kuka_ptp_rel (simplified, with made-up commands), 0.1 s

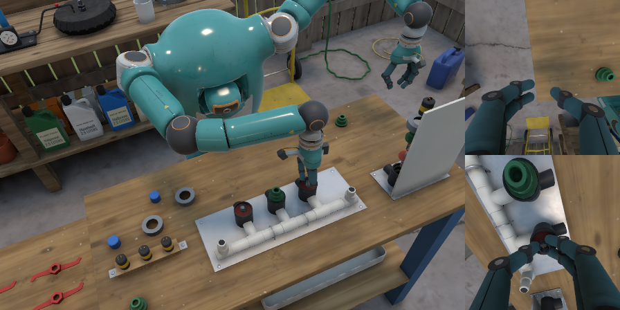R joints 109 17 -68 71 87 -94 -89, 486 111 932, 1 2 -100, -97 26 0, 8, tips 0 -12 146, 12 12 146, -12 14 147. L joints 76 134 -74 113 -65 71 -100, 282 552 969, 0 -1 -100, -13 -99 1, 24, tips 0 21 145, 12 -20 146, -12 -20 146. Torso joints 433. Base. Camera 1012 -249 1725, -65 19 -73, 37 93 -9

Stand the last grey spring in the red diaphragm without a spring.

R: PTP_REL {A1 -0.23, A2 0.04, A3 -0.09, A4 0.17, A5 -0.16, A6 0.16, A7 0.06}
R: GRIP(0.0)
